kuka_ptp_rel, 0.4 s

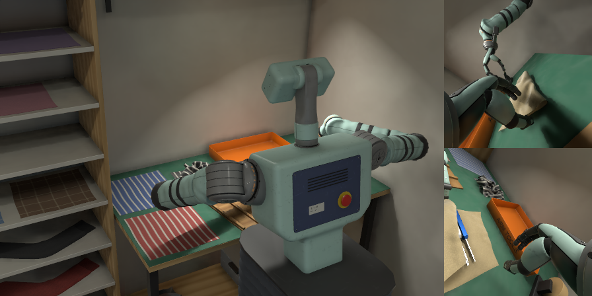R joints 14 77 -9 118 79 -55 31, 488 -340 113, 13 5 -99, 92 37 14, 34, tips 13 16 104, 18 63 105, 3 63 105. L joints 63 28 -69 95 84 -31 -13, 428 -127 40, 4 -41 -91, -7 91 -41, 45, tips 12 -10 104, 17 -68 105, 3 -68 105. Torso joints 198. Base. Camera -899 811 1013, 78 -44 -44, -49 -87 2

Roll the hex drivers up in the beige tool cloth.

R: GRIP(34.5)
L: PTP_REL {A1 -0.05, A2 -1.36, A3 -0.32, A4 -2.76, A5 2.41, A6 0.57, A7 -3.43}
L: GRIP(45.5)
